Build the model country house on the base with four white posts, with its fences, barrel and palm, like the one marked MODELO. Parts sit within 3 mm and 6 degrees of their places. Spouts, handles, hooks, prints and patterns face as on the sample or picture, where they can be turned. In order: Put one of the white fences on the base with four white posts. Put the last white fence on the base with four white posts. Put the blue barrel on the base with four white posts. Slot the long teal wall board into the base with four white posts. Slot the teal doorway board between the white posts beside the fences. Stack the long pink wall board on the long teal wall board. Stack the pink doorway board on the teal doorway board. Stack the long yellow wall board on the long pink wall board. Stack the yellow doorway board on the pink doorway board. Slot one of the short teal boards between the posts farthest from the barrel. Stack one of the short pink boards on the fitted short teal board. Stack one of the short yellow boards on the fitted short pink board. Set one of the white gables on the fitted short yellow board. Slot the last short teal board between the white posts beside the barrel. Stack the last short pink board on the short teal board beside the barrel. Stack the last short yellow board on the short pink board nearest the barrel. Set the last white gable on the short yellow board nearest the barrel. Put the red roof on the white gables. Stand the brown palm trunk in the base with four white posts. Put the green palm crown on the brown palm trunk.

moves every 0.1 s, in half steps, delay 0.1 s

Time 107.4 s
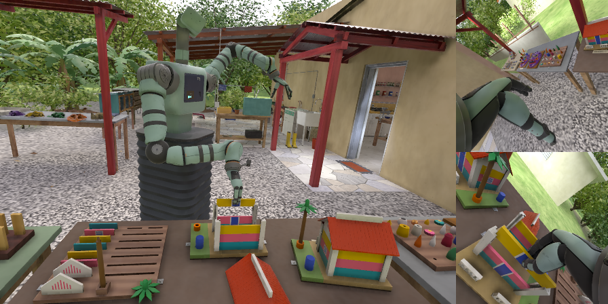C516 R513605456498600497517498401002t513532604i518546605m504546606e436563466 L576510596500600500408500538081t513510603i518411604m503410605e502444653

hold
R497500499
R498512501
R498524501
R497532499e505496491
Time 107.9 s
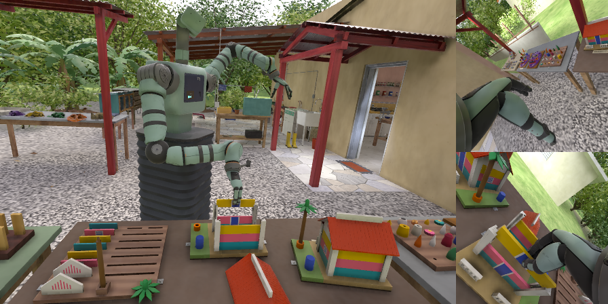C516 R513607456498600497517498401002t513532604i518546605m504546606e436563466 L576510596500600500408500538081t513510603i518411604m503410605e502444653

R497536499e505494491
R497532499e505496496
R497524499t500508497i500495498m500496498
Rt500503499i500498499m500499499
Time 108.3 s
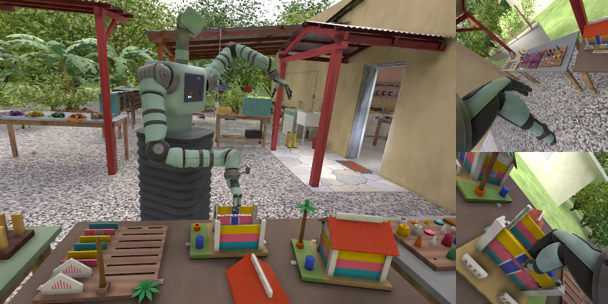C516 R513614456498600497517497401002t513532604i518546605m504546606e437562465 L576510596500600500408500538081t513510603i518411604m503410605e502444653

Rt500499500i500501500m500501500
R498496501t500499500i500501500m500501500
Rt500498500i500502500m500502500
Rt500498500i500502500m500503500
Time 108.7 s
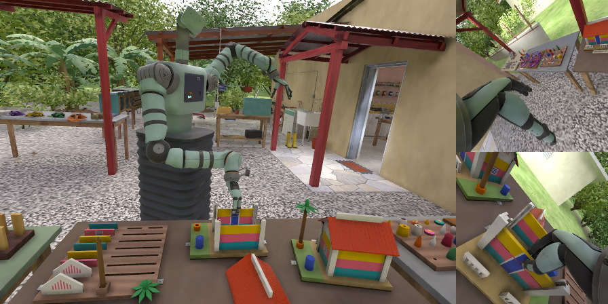C516 R513615456498600497517498401005t513530605i518548605m504547606e437562464 L576510596500600500408500538081t513510603i518411604m503410605e502444653

Rt500495500i500505500m500507500
Rt500495500i500506500
hold
Ri500502500m500502499
